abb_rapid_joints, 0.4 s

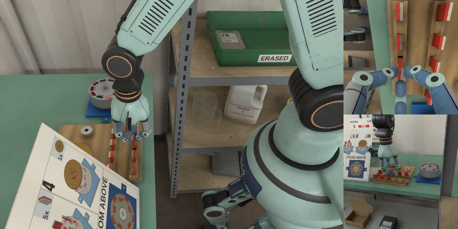R joints 9 17 121 2 34 20, 387 -67 52, 0 0 -100, 86 -51 0, 11, tips 0 -11 147, 8 6 148, -17 10 146. Torso joints 269. Base. Camera 336 367 584, -8 -69 -72, -100 8 4
MoveAbsJ [9.4,17.0,120.8,2.1,34.0,19.7], vmax, fine, tool0;
g_MoveTo 11.1;
Set_thumb [0.0,-11.1,146.8];
Set_index [8.3,5.9,147.6];
Set_middle [-16.7,9.7,146.3];
Set_torso [269.2];
Set_base [0.0,0.0,0.0];

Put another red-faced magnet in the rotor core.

MoveAbsJ [12.3,13.4,114.2,2.3,44.4,47.3], vmax, fine, tool0;
g_MoveTo 0.0;
Set_thumb [0.0,-3.4,142.9];
Set_index [-0.4,-3.7,141.5];
Set_middle [-16.6,9.7,146.4];
Set_base [-0.2,0.0,0.0];
